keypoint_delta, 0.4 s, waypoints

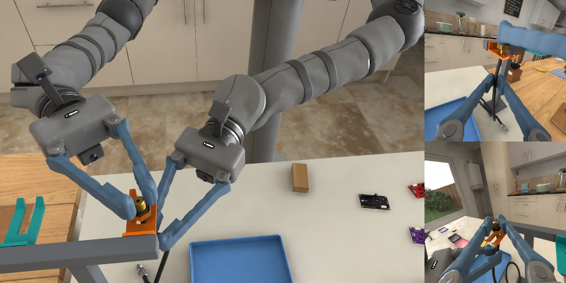R -82 301 206, 65 0 -76, -76 0 -65, 11. L -71 402 214, -48 17 -86, -87 0 49, 5. Camera 622, 0 72 69, 100 0 0

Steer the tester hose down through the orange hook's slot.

R499509500492499493509499507 L499509500505501497496501502
